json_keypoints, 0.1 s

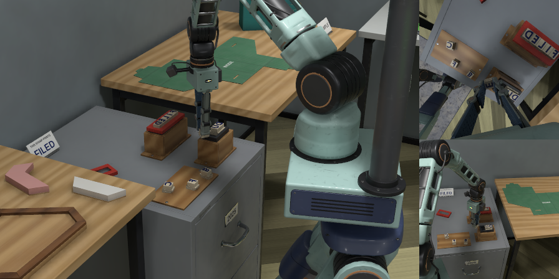R 365 -390 840, -1 -1 -100, 51 -86 0, 21. Base. Camera 40 1317 1694, 16 -87 -46, -98 -18 0
{"arm": {"points": [366.5, -389.4, 959.8, 354.7, -372.6, 839.9, 375.6, -407.8, 839.9]}, "base": [0.0, 0.0, 0.000]}

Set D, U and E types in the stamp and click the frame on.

{"arm": {"points": [356.4, -410.7, 962.9, 340.6, -401.7, 842.9, 370.7, -421.8, 842.9]}, "base": [-0.2, 0.1, 0.000]}
